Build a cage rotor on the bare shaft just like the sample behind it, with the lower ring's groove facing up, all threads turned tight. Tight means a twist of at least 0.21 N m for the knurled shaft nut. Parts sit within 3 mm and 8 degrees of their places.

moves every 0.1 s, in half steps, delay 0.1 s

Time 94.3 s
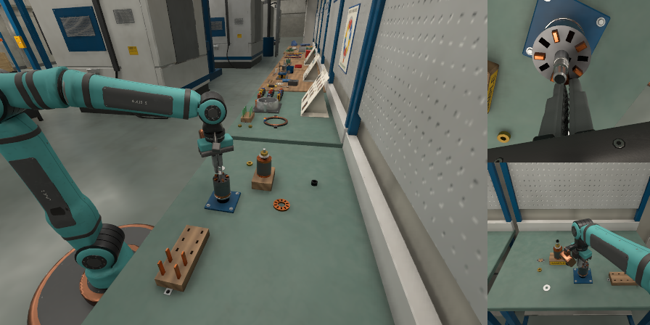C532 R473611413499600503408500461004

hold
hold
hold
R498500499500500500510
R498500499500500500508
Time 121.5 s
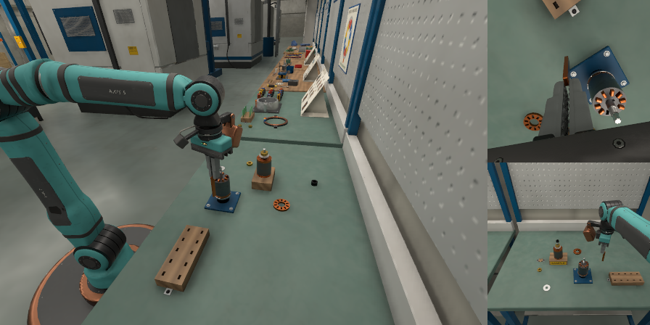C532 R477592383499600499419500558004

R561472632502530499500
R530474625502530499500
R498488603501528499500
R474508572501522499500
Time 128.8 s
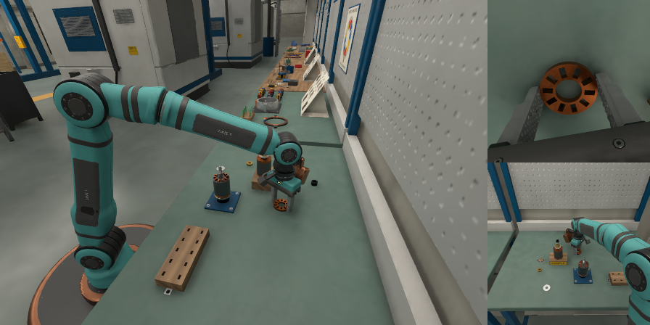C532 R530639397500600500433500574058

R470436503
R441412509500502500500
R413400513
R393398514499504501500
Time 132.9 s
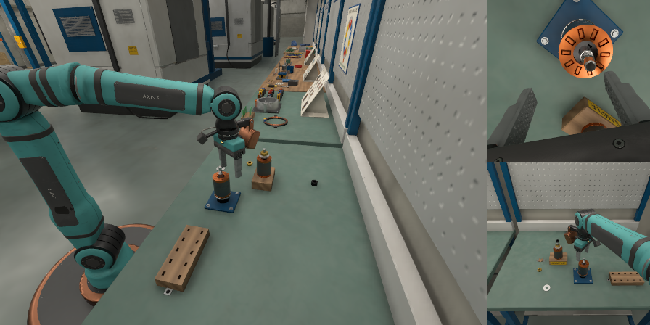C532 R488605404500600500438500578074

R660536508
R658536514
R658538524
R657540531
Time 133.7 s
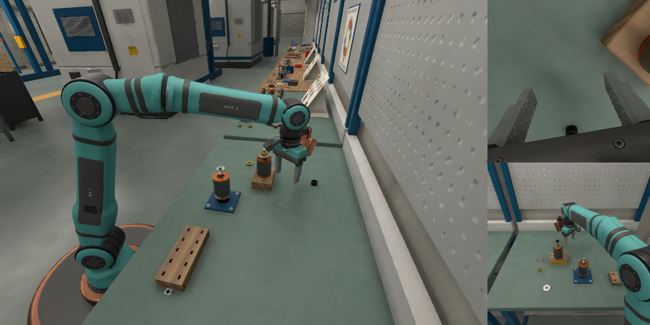C532 R538617412499600500438500578074

R641538574
R632538575
R605542564
R572544545
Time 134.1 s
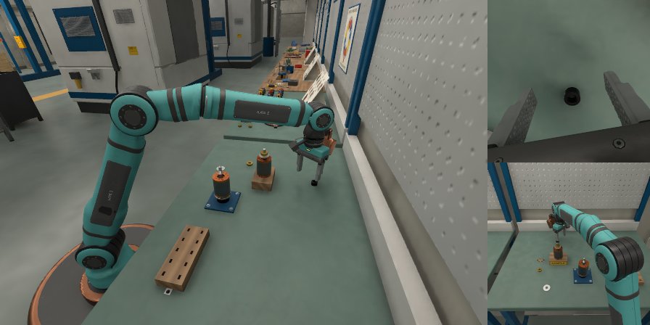C532 R560623423499600499438500578074

R538532526502500497500
hold
hold
hold
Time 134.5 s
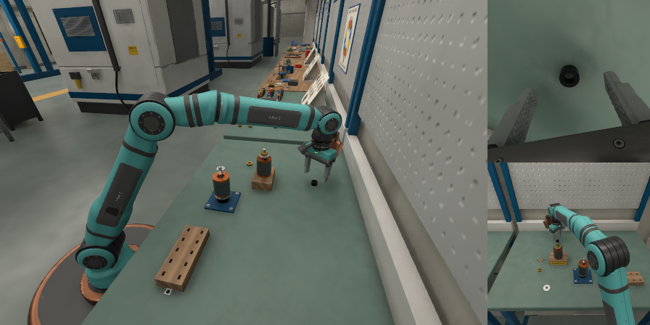C532 R567629427500600500438500578074

hold
R498514499500500500470
R497528500
R497540500
R497540500
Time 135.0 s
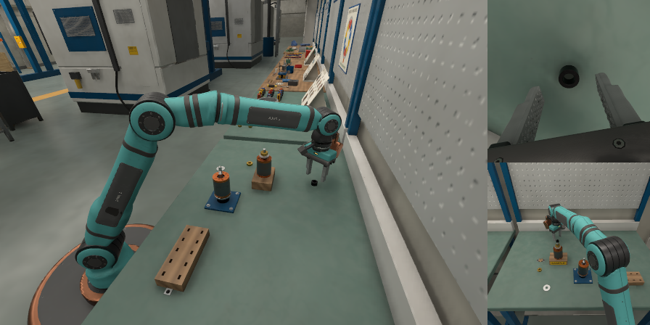C532 R567630427500600500438500578047

R497528498
hold
hold
R497498500
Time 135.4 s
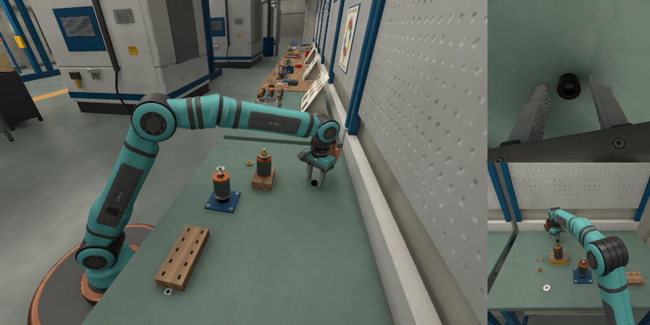C532 R567636427500600500438500578044

hold
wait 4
R498494499
hold
hold
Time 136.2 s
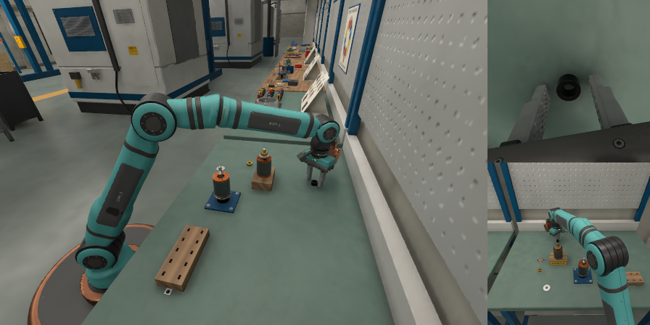C532 R567636428500600500438500578044

hold
hold
R497498500500500500471
hold
hold
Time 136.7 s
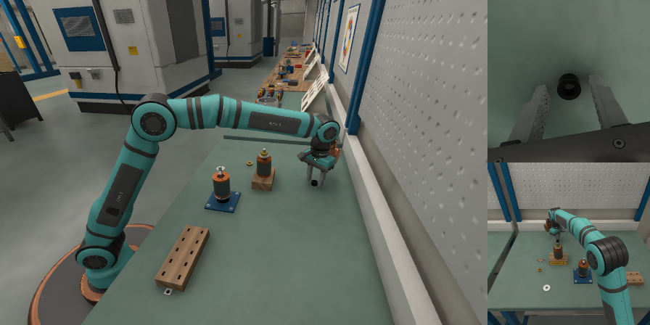C532 R567636428500600500438500578043

hold
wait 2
R485482496500500500504
R466454491
R434430483
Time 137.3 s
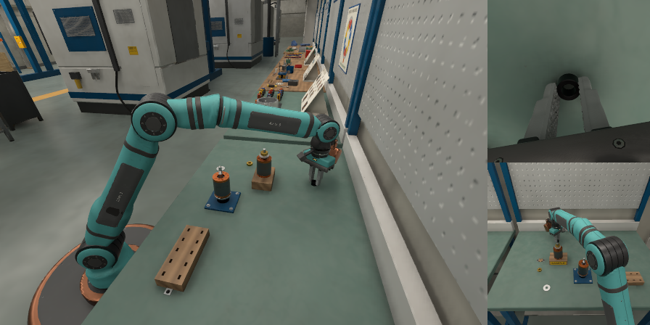C532 R567636428500600500438500578022

R398420474
R370422468
R354428465
R348430463
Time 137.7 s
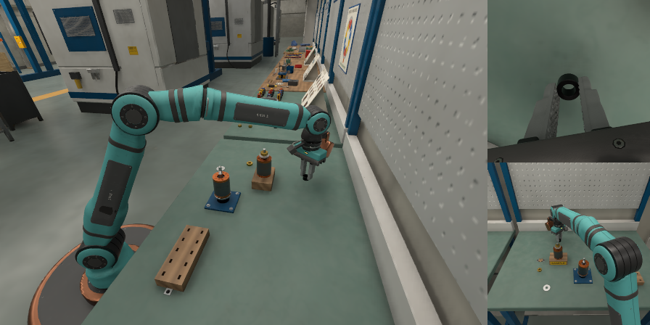C532 R555626424500600500438500578022

R346432462
R346432462500498500500
R346430461
R345430463
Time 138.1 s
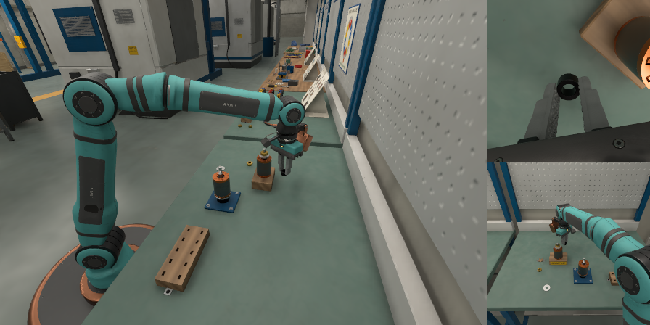C532 R531616419500600500437500578022

R345430462
R345432462
R345432462
R347432463
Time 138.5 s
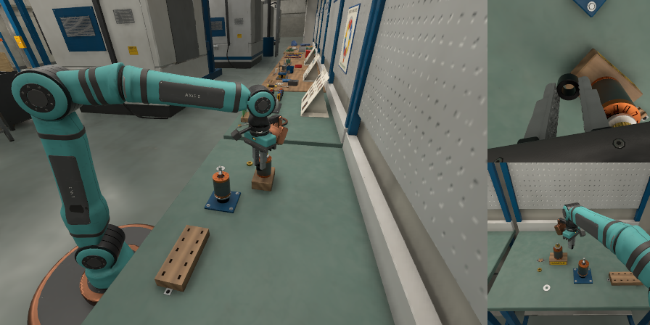C532 R508605413501600500437500578022

R350432463
R366448468
R395476474
R431498483
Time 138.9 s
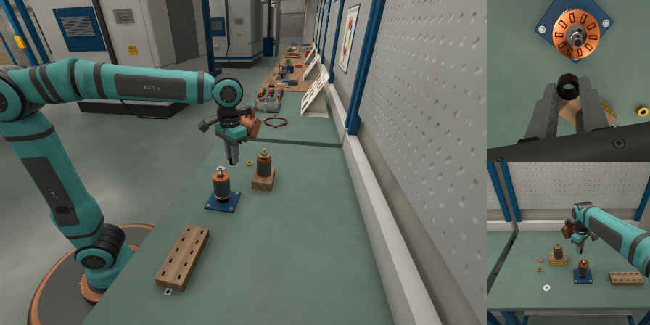C532 R485595407501600500437500578022

R464508491
hold
hold
hold
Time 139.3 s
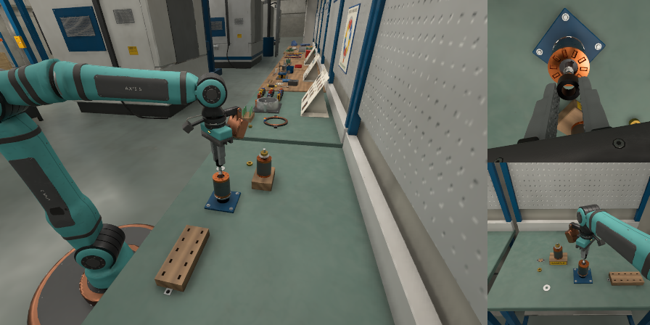C532 R476596405500600500437500578022

hold
R498508499
R498520499
R498530499
R497536500
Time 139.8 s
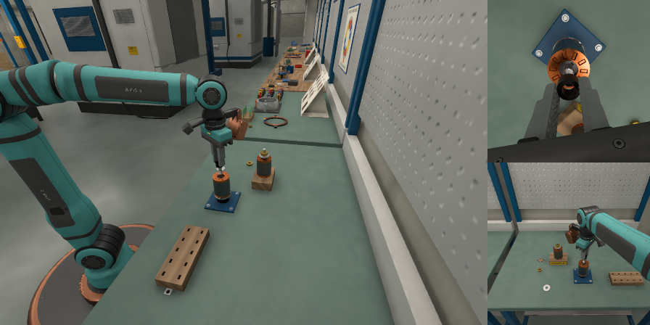C532 R476598405500600500437500578022

R497538500
R497538500
R498536499
R498534499
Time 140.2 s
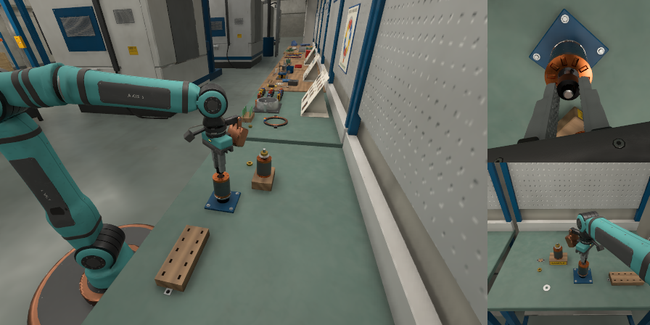C532 R476604405500600500437500578022

R498528499
R497522500
R497514500
hold
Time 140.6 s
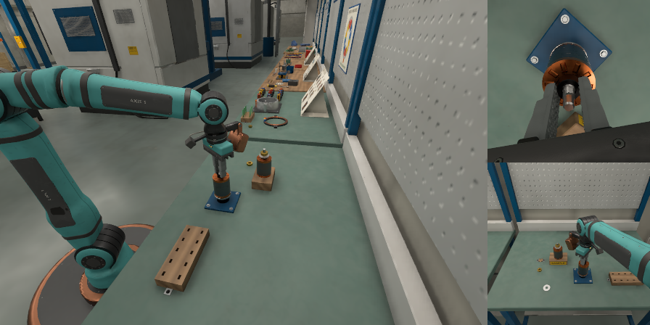C532 R476608405500600500437500578022

hold
hold
R497498500500500500538
hold
hold
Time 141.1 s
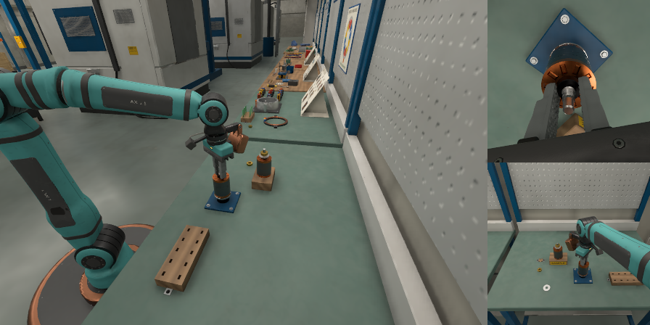C532 R476609405500600500437500578026

hold
R502496504
R524494527
R546492558
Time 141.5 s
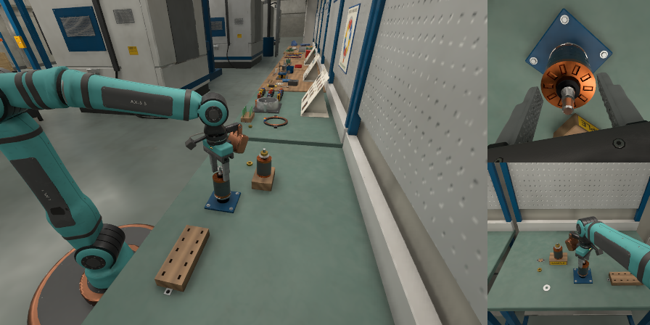C532 R476609405500600500437500578060

R553504600
R542518629
R508540646
R475554648
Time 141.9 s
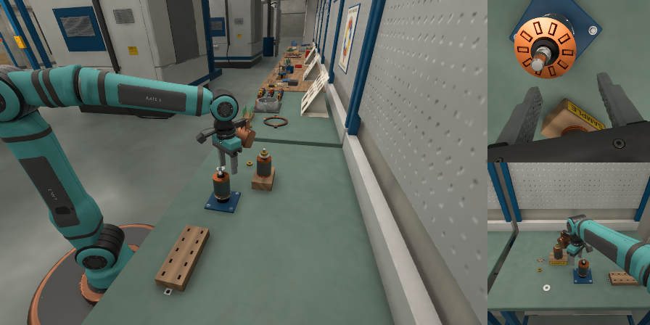C532 R483610417500600500437500578060

R449564644
R435570640
R432572638
R434572632
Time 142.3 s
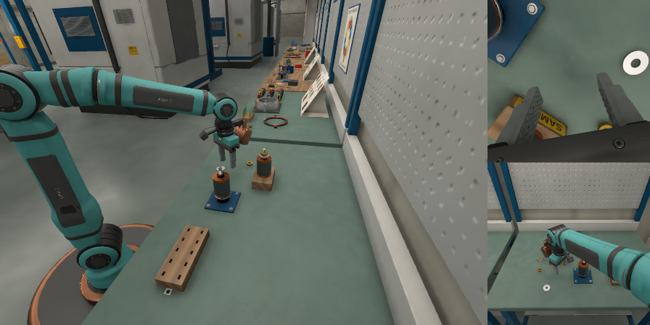C532 R479619440500600499437501578060

R444570607
R459564575
R476546539
hold
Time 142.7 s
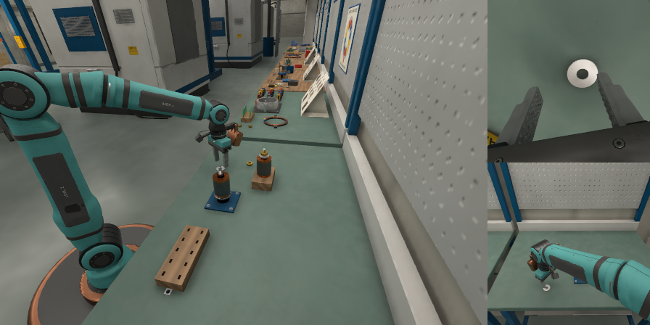C532 R470630458500600499437501578060

R493508505
R496500502
hold
hold
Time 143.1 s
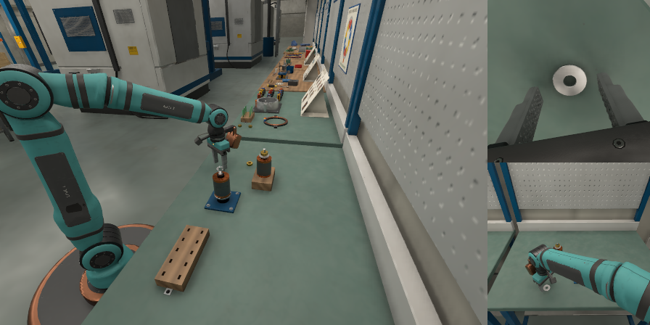C532 R469634460500600500437500578060

hold
R497508500
R496518499
R496526499
R496524499
R497516500
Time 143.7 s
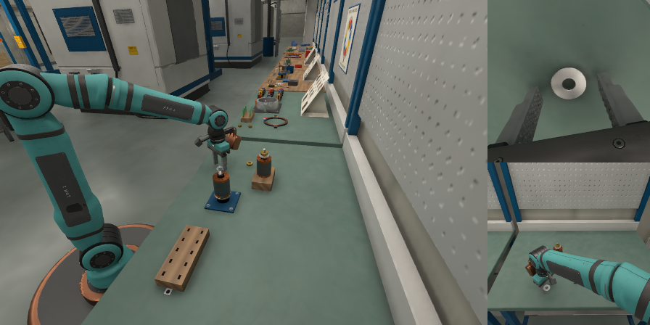C532 R469636461500600500437500578060

hold
hold
R498498499
hold
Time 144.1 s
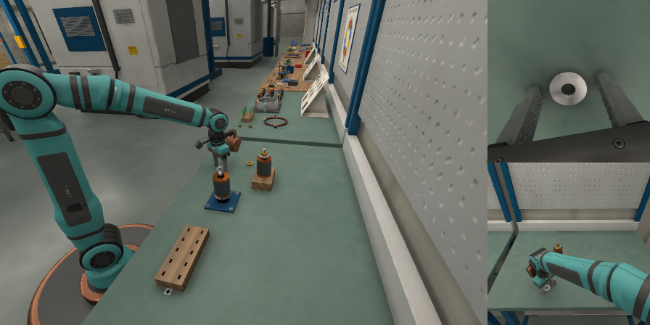C532 R469638461500600500437500578060

hold
hold
R498498499500500500470
hold
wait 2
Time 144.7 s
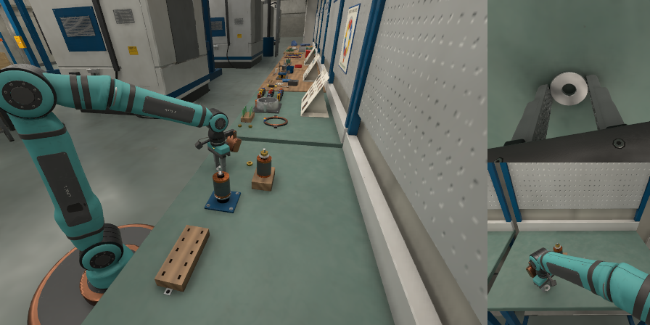C532 R469638461500600500437500578039

R497492500
R497460497
R498424490
R501386470
R505370447
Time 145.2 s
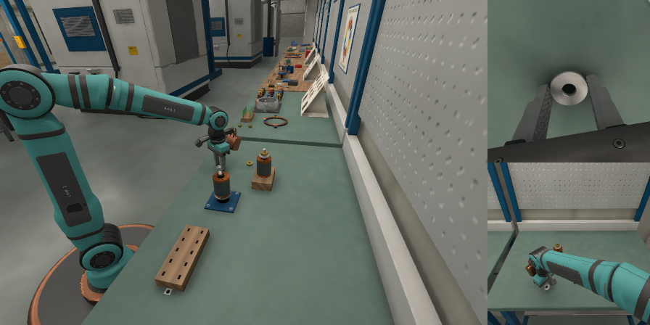C532 R469634460500600500437500578038

R510374415
R513388389
R517408369
R518420357
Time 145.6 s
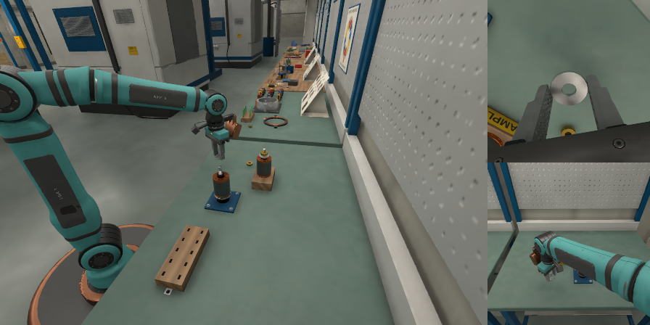C532 R470615450500600501437500578038

R518428352
R517430349
R517434349
R517438356
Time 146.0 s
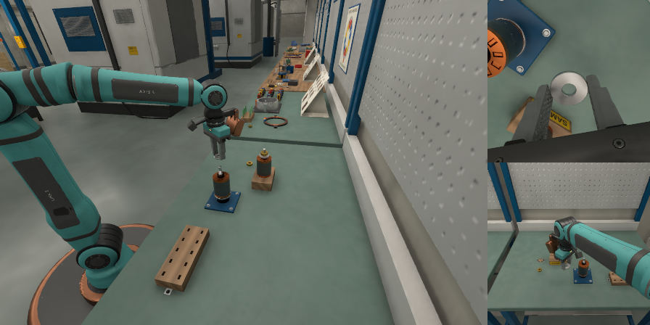C532 R473604428500600501437499578038

R514464382
R508490414
R505506450
R502508476
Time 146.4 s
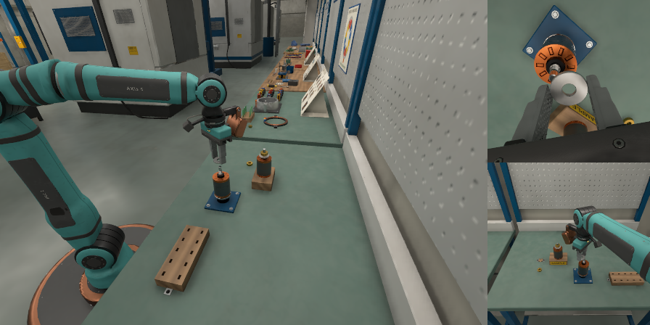C532 R476597408500600501437499578038

hold
hold
hold
hold
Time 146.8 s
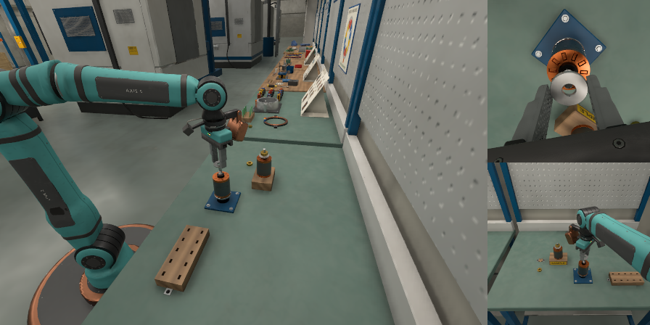C532 R476598405500600500437500578038

hold
hold
R498500499
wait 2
R498508499
R498520499
R498530499
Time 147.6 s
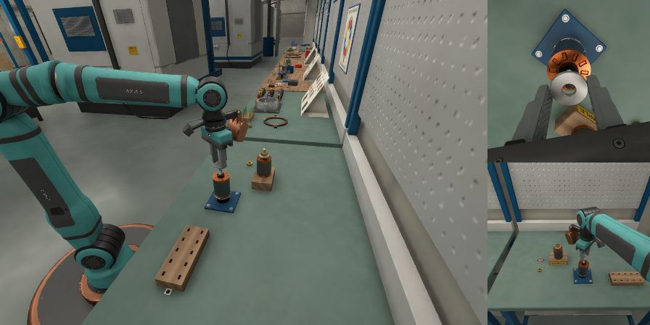C532 R476598405500600500437500578038

R497534500
R497532500
R497530500
R498526499
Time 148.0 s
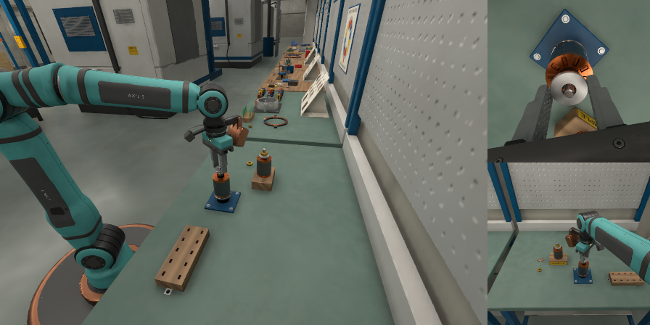C532 R476603405500600500437500578038

R498520499
hold
hold
R497500500
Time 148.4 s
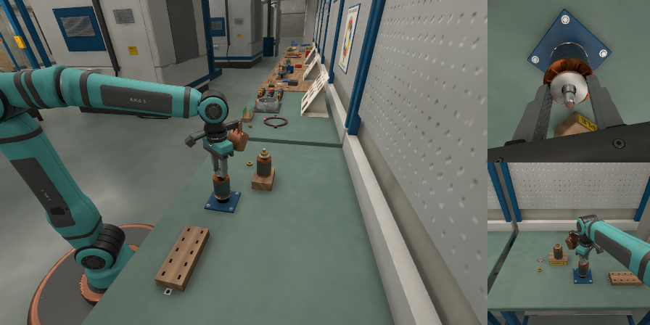C532 R476607405500600500437500578038

hold
hold
R497500500500500500515
hold
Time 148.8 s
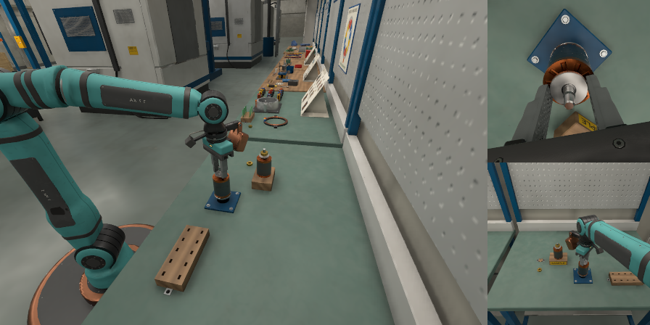C532 R476607405500600500437500578038

hold
hold
R508486512500496500500
R528468533500490500500
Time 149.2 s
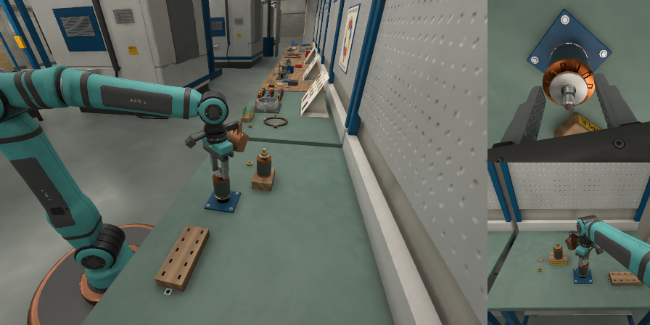C532 R476608405500600500437500578053

R548462565500474500500
R563474600500450500500
R564504624500428500500
R558534636500410500500
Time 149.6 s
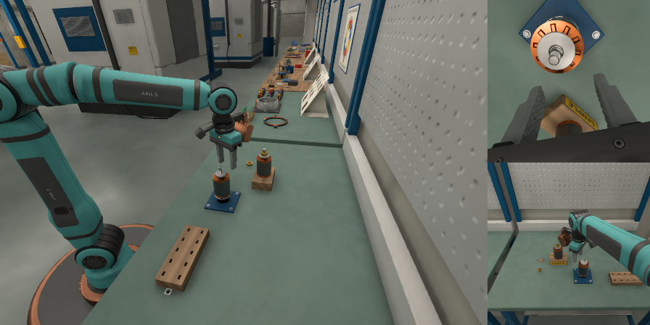C532 R483603415500600500426500567053

R551556641500402500500
R547566640502396499500
R545570640502396499500
R544572639502394499500
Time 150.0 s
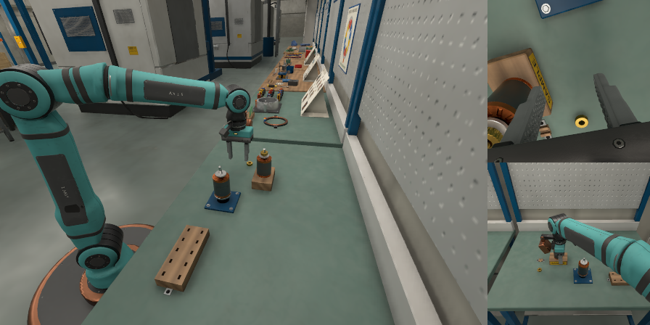C532 R492611437500600499402500521053

R544572639502396500500
R544570638502396500500
R537568621502410500500
R528566589502432501500
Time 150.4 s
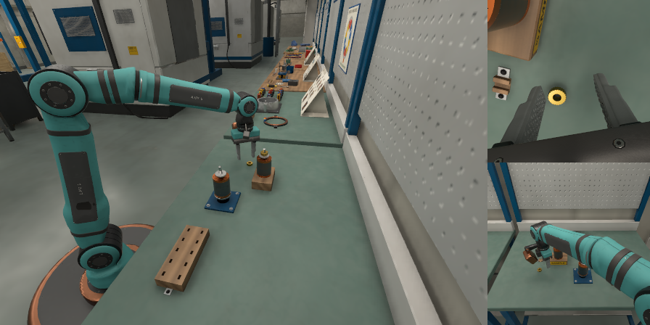C532 R499623458500600499406500466053

R515554555502458501500
R506534526
R501514510501492498500
hold
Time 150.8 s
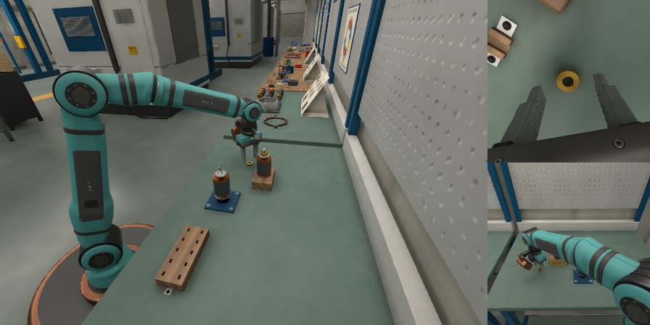C532 R502631468499600500417499444053

hold
hold
R498512499500500500495
R498526499
